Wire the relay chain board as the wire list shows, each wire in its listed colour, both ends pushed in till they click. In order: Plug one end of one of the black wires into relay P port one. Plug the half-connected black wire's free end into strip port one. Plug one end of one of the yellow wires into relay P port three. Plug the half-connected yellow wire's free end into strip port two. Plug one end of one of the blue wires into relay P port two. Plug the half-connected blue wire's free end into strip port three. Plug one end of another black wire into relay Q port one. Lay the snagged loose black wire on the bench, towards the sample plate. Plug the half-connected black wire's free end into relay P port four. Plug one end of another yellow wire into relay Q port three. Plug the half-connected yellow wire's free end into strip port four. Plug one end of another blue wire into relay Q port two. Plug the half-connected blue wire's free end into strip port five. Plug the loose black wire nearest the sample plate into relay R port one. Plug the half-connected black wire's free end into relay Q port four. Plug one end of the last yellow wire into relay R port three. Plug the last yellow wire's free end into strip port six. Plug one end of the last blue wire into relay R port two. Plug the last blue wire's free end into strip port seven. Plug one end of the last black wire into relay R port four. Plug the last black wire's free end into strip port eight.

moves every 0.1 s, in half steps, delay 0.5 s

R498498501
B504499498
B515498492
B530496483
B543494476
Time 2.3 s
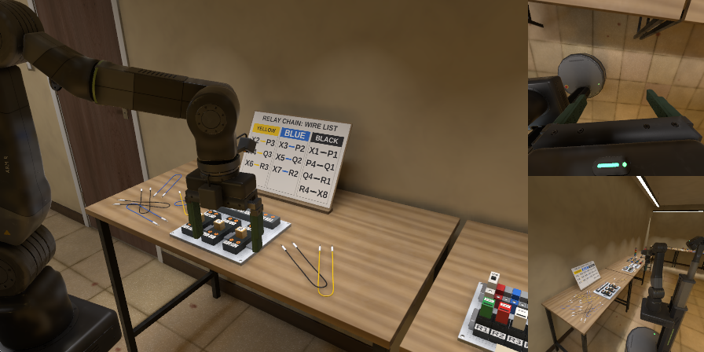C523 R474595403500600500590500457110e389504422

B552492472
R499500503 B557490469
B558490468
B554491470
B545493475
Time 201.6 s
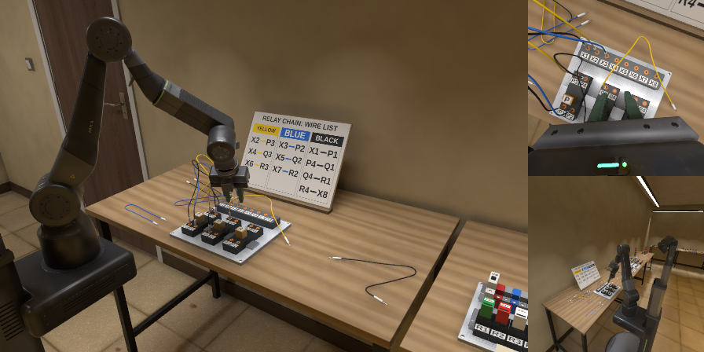C523 R469637532503594533600500492030e404515508

R546476498466456485500
R546476498471460485500
R529484500481476489500
hold
hold
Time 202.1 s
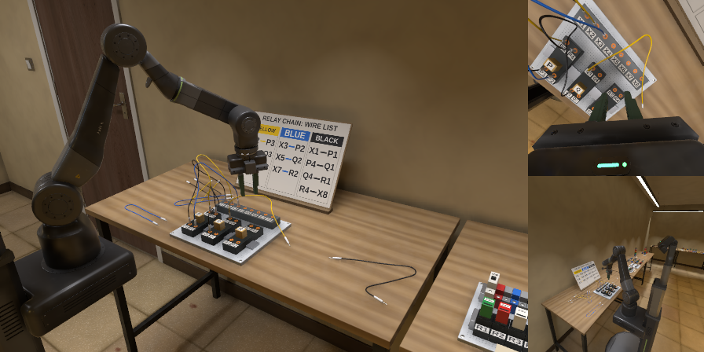C523 R480632532500600499594500533030e408519516

hold
hold
hold
hold
R496500497
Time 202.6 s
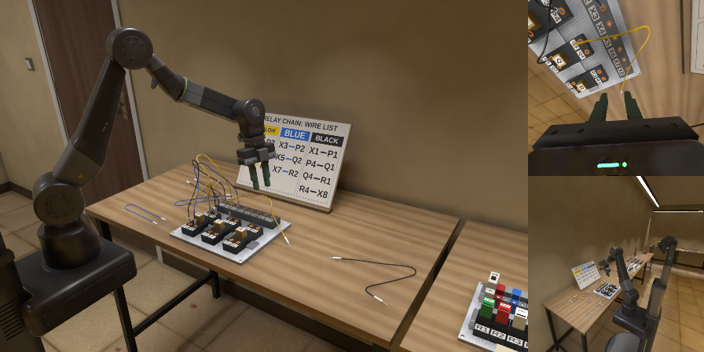C523 R488629532511598482584500555030e408520520

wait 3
R514510498496502495496
R534526497488506493500
R552542498479512488500
R564548496473516484500
R564550496470516483500
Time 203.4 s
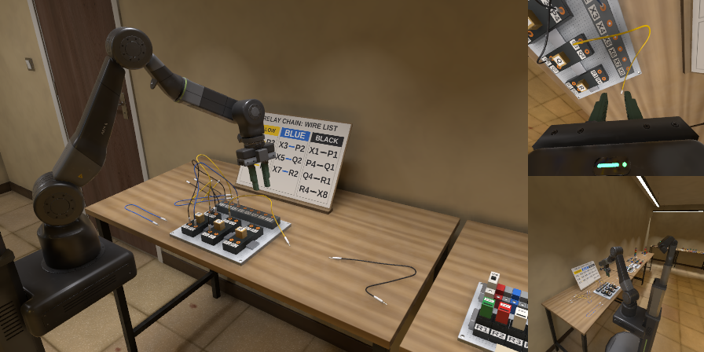C523 R488629532511598483584500554030e408520520

R560546496473514484500
R551538496481508489500
R539530495490504494500
R520516495496502497500
hold
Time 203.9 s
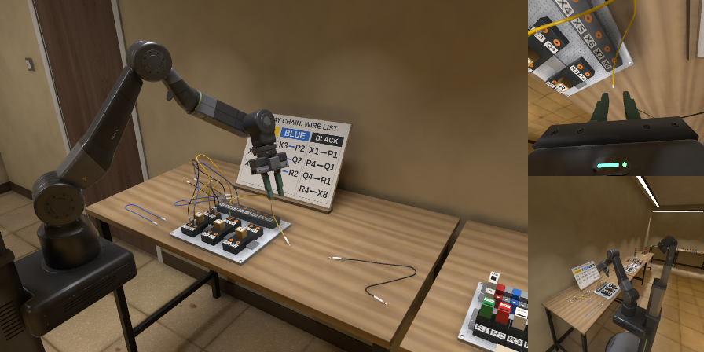C523 R503640531518591462590501544026e421533529

hold
hold
R498498501
R498500496500500500496
R494506487
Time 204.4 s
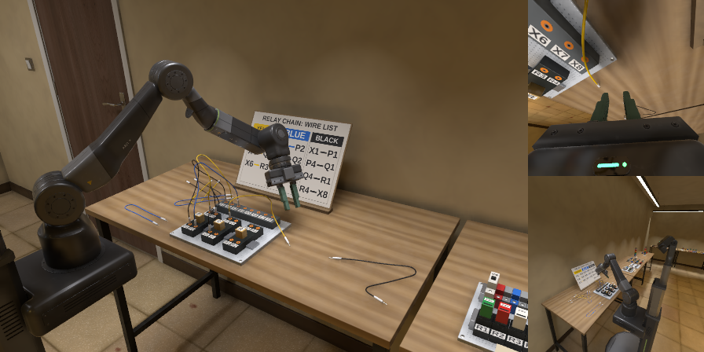C523 R512647530521586453592500540026e429543533

R490512478
R486518471
R484522466
R484526461
R485528463
R484530466
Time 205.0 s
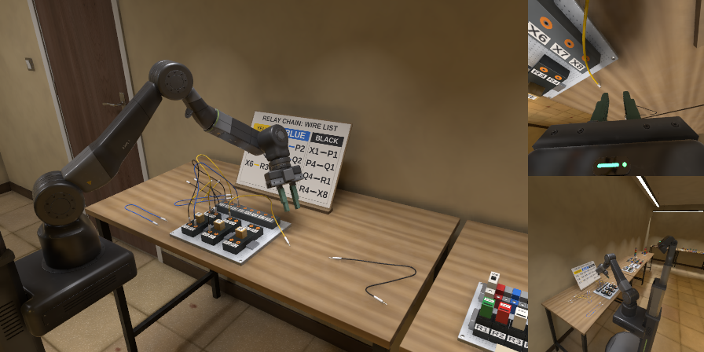C523 R511649527521586453592500540026e429543532

R485530469
R489528472
R491524480
R492520488
R495516494
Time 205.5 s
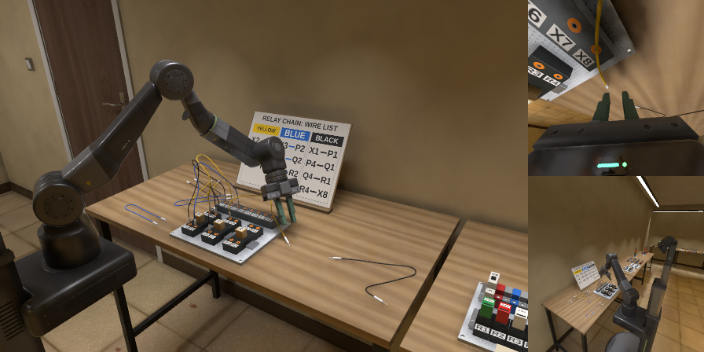C523 R507656518521586453592500540022e431543528

R496510497
R497504499
R498500501
hold
hold
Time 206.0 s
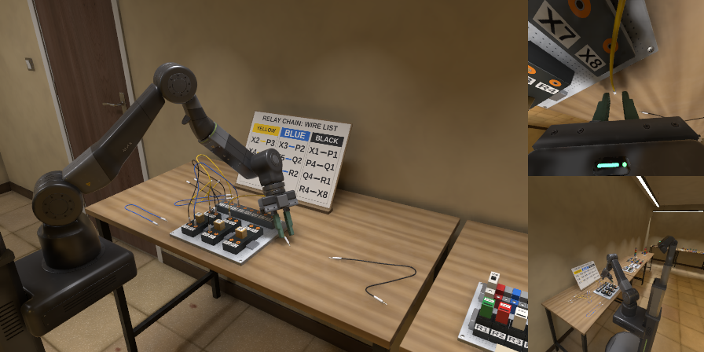C523 R505663513521586453591500540022e433545527

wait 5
R498498501499500498478
hold
R497498499500500500500
hold
hold
hold
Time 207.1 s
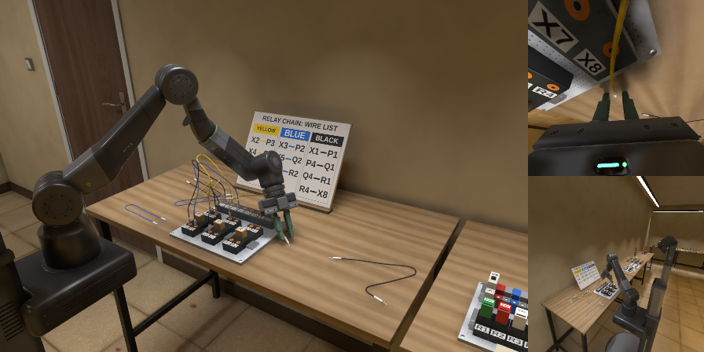C523 R506664513521586453592500540022e434546527

R498494501
R498486501
R497476499
R497466499
R497468499
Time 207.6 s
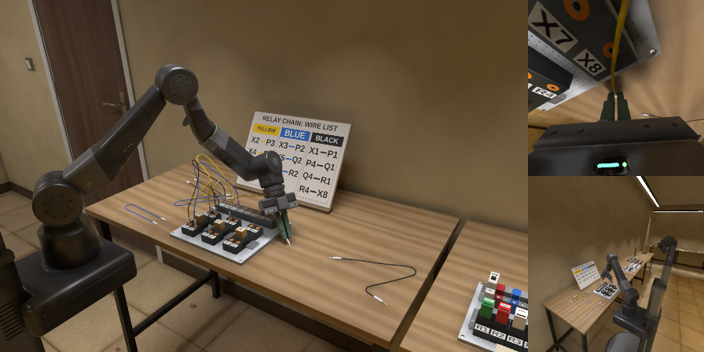C523 R506664513521585452592500540005e434546527

hold
hold
hold
hold
hold
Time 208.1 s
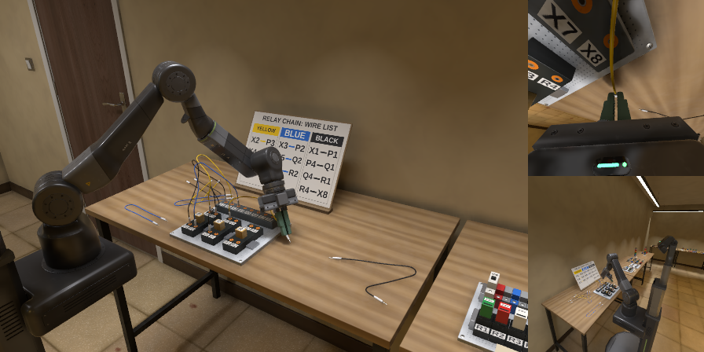C523 R506658513521585453592500540005e431542526

R496494502
R492474506503500501500
R485450516508498503500
R473432528523492511500
R464428541538488520500
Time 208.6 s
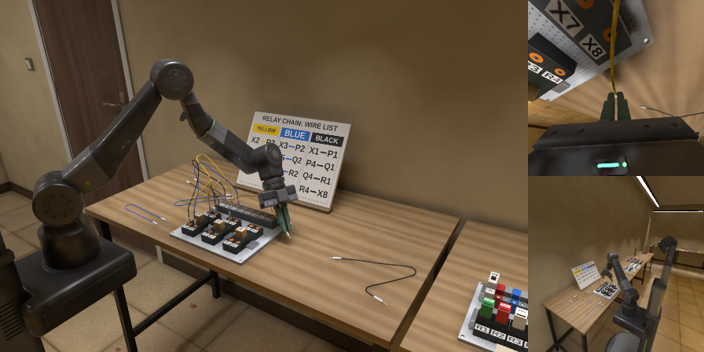C523 R506657513521585452592500540005e431542526

R459438548547486524500
R455454555549484528500
R453470560549484530500
R450482563549484530500
R449492564549484532500
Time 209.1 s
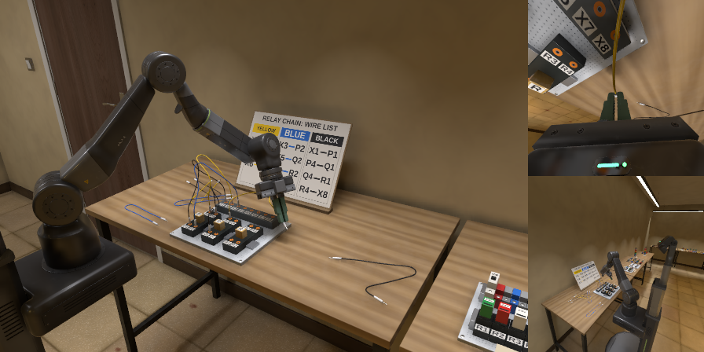C523 R502647518518591464590500544005e422531522

R446500563547484533500
R444508569546482536500
R441514572543484535500
R444528569534488530500
R451538556524490522500
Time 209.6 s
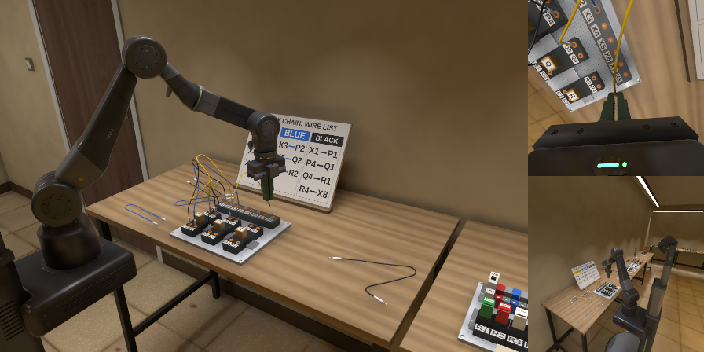C523 R490637533495600508583500556005e418526515

R468544535514494511500
R484540517
R493524503
hold
hold
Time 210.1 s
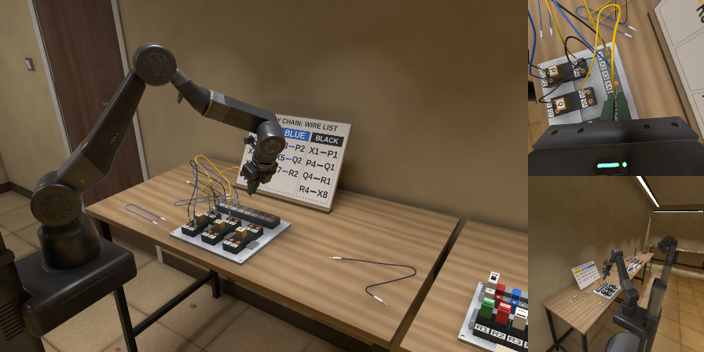C523 R476642551464585539574500567005e426533517

R497498499
hold
hold
R497504499
R497508499
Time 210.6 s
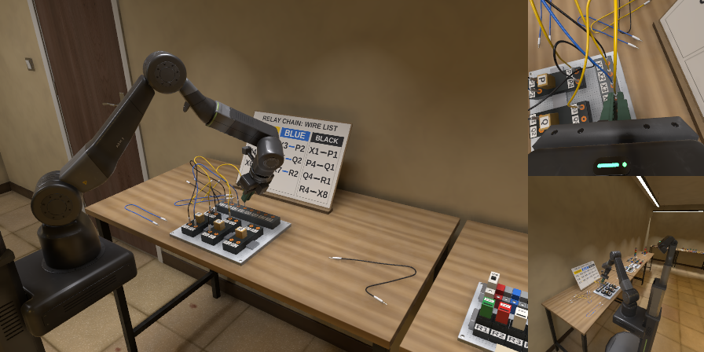C523 R473649555461582542573500569005e429536519

R497510499
R497508499
R497508499
R497508499
R497506499
hold
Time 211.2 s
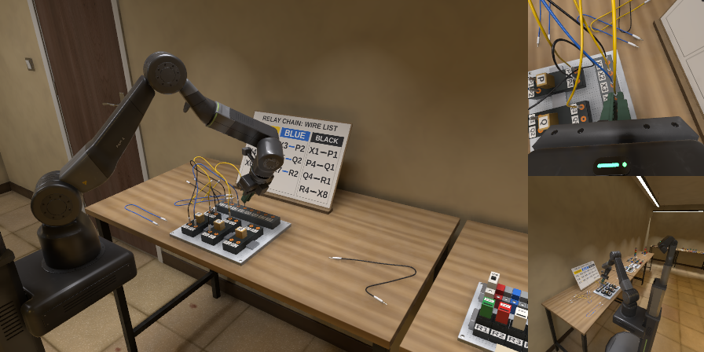C523 R473650555461582542573500568005e429537519

hold
R497508499
R497514499
R497516499
R497520499
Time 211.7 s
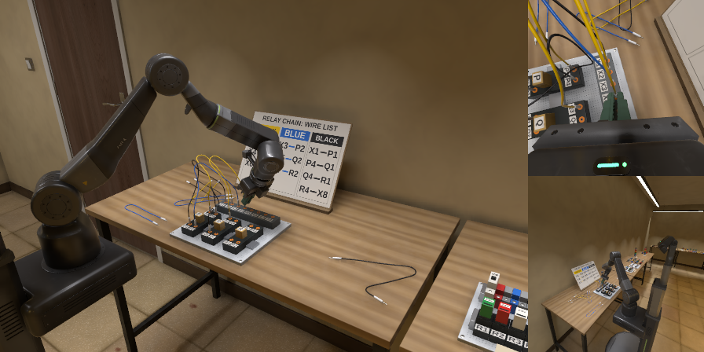C523 R473652555461582542573499568005e430538519

R497520499
R497516499
hold
hold
hold
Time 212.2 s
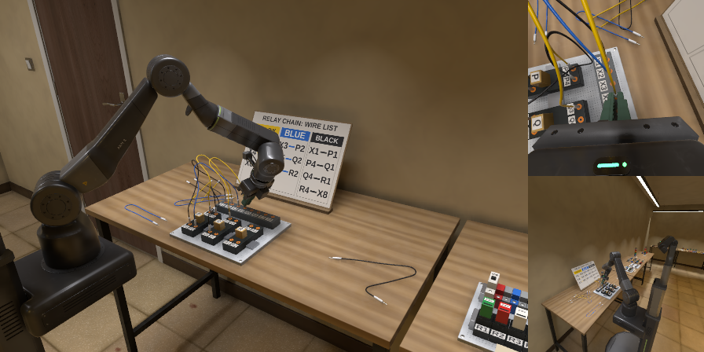C523 R473654555461581543573499569005e431539519

R496508502
R496504502
R496498502
R496496502
hold
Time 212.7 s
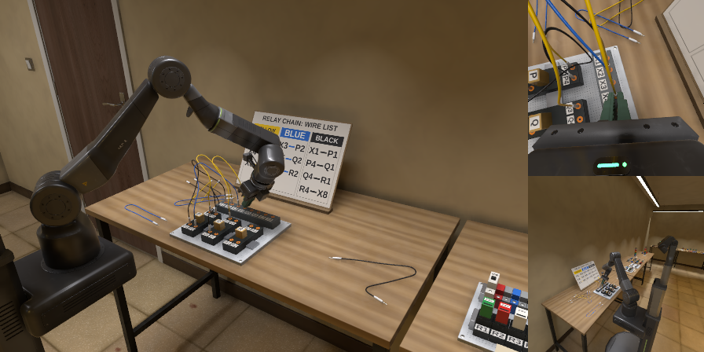C523 R473654554460581543573499569005e432539519

hold
R498498501500500500510
hold
R497500499
hold
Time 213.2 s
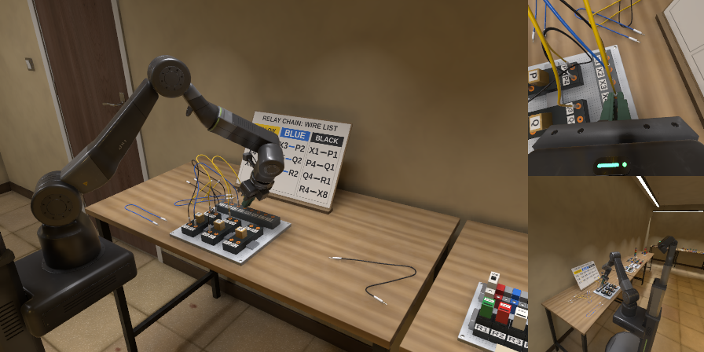C523 R473654554461582542573500569005e431539520

hold
hold
hold
hold
R504476494
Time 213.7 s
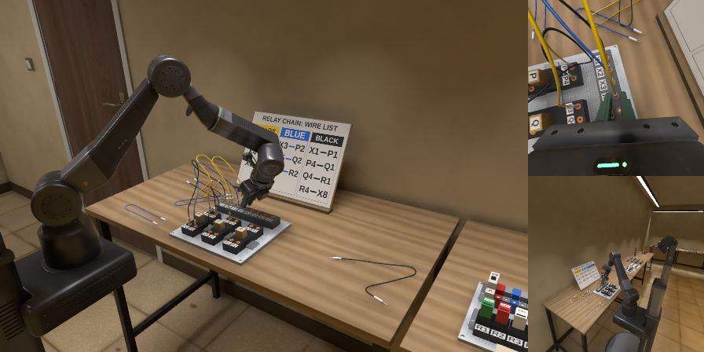C523 R473654555461582541573500569015e431539520

R514450487
R534428477496498495500
R554418474491492491500
R574412474487486486500
R585412473485484483511
R570400480482482480500
R542384491480480476500
R508372507480478472500
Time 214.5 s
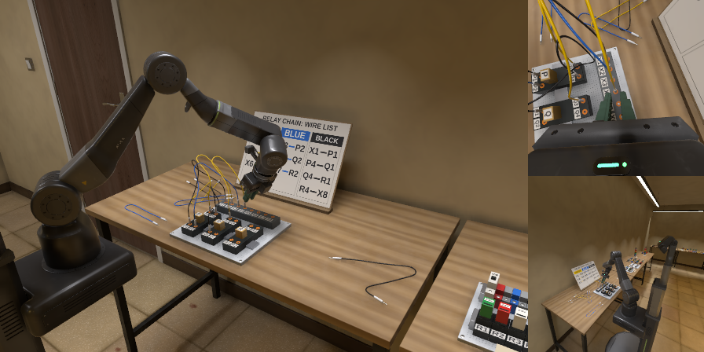C523 R479643551462584539572500569015e428535516

R480376518482476471500
R445400537481476469500
R417430555480476467500
R397462567482474467500
R391486569486474465500
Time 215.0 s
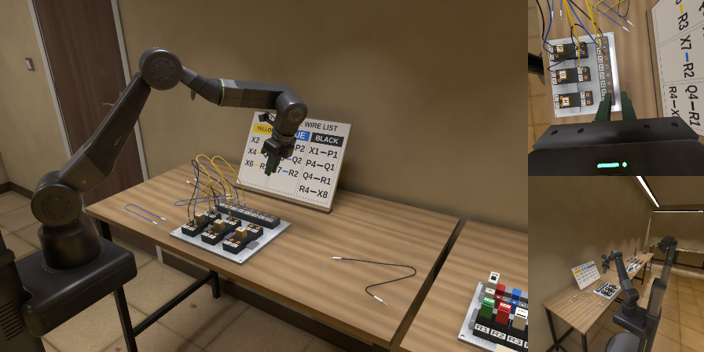C523 R496615546474595519559500581026e422529518

R389500570486474462500
R388502571486474462500
R388504573489474463500
R390506572494474463500
R394516570495474462500
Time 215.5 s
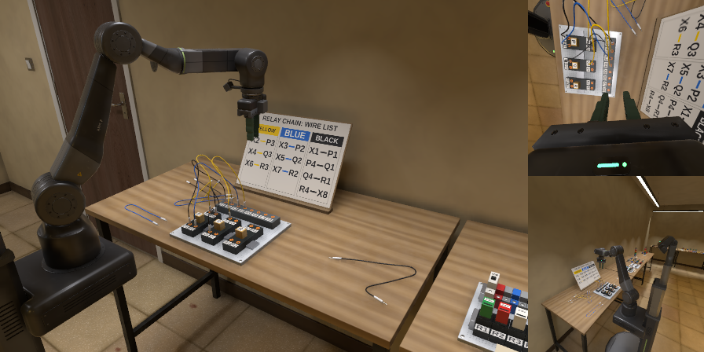C523 R477596560502600499539500592026e392512520

R401530567496474464500
R428562558497476466500
R461590545500478467500
R495600527502480471500
R518592509502484477500
